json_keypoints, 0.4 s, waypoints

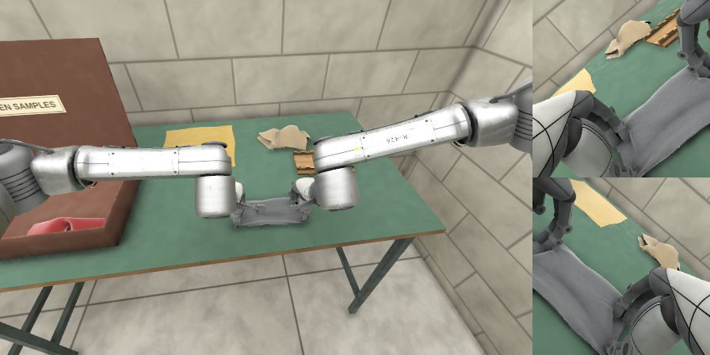R 546 -157 837, 4 0 -100, 99 12 3, 31, tips 15 28 133, 26 75 134, 7 75 135, -11 44 71. L 554 19 838, 4 0 -100, -99 12 -4, 33, tips 15 -26 134, 25 -75 135, 6 -76 135, -11 -43 71. Base. Camera 134 -10 1373, 72 -9 -69, -12 -99 0
{"right": {"points": [541.4, -156.3, 957.2, 520.5, -159.7, 836.4, 570.8, -153.5, 838.2], "thumb": [14.9, 27.7, 133.3], "index": [25.8, 74.5, 134.2], "middle": [6.7, 74.7, 134.8], "ring": [-10.9, 43.7, 71.4]}, "left": {"points": [549.0, 19.8, 957.8, 527.3, 22.5, 836.9, 579.8, 16.1, 838.9], "thumb": [14.6, -26.4, 134.2], "index": [25.2, -75.1, 135.2], "middle": [6.2, -75.8, 135.0], "ring": [-10.6, -43.1, 71.2]}, "base": [0.0, 0.0, 0.000]}

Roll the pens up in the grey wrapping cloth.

{"right": {"points": [535.5, -156.8, 956.3, 500.9, -161.9, 835.0, 578.5, -152.4, 837.7], "thumb": [13.0, 17.0, 133.9], "index": [25.6, 90.1, 135.0], "middle": [6.7, 88.5, 134.5], "ring": [-10.6, 43.5, 72.1]}, "left": {"points": [543.8, 20.1, 955.7, 508.1, 24.6, 834.4, 587.9, 15.0, 837.2], "thumb": [13.1, -16.1, 133.5], "index": [25.2, -91.2, 134.2], "middle": [6.2, -89.8, 134.0], "ring": [-10.6, -43.1, 71.3]}}
